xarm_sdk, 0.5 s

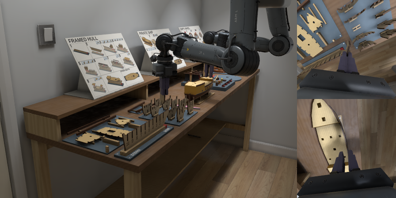R 302 -271 942, 0 1 -100, -100 1 0, 16. L 329 229 958, 0 0 -100, -64 -77 -1, 4. Base. Camera -215 1296 1277, 48 -83 -28, -86 -50 -1
right.set_servo_cartesian([301.8, -271.0, 942.3, 179.9, 0.3, -90.5])
right.set_gripper_position(145)
left.set_servo_cartesian([328.6, 229.4, 957.7, -179.7, -0.1, -40.1])
left.set_gripper_position(37)
base.move(0.0, 0.0, 0.0)

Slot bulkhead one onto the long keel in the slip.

right.set_servo_cartesian([301.7, -271.1, 942.4, 179.9, 0.3, -90.5])
left.set_servo_cartesian([309.8, 254.7, 957.8, -179.5, 0.2, -18.9])
left.set_gripper_position(3)
base.move(0.0, 0.1, 0.0)
